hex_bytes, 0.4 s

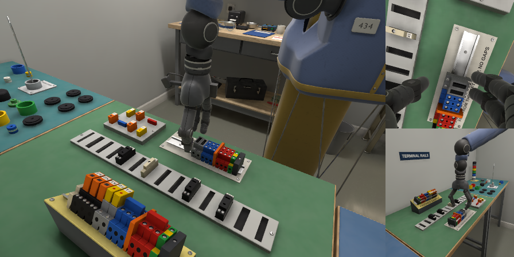R 21 340 471, 1 100 -1, 31 0 95, 68, tips 0 -46 177, 15 45 178, -15 44 179. Camera 418, 3 56 83, 100 -5 0

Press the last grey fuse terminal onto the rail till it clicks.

8316F987C80780B8028E5800800800800800800800800800
